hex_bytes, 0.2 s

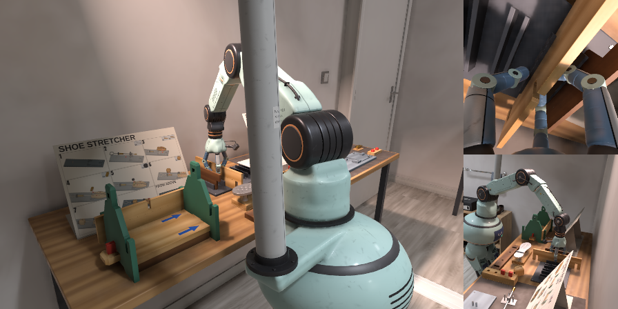R -71 450 1194, 0 100 0, -74 0 -67, 37, tips 0 -27 146, 22 13 147, -23 13 147. Base. Camera 510, 0 30 95, 100 1 0

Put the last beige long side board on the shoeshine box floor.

7FF80180F800800800BCC800800800800800800800800800800800800
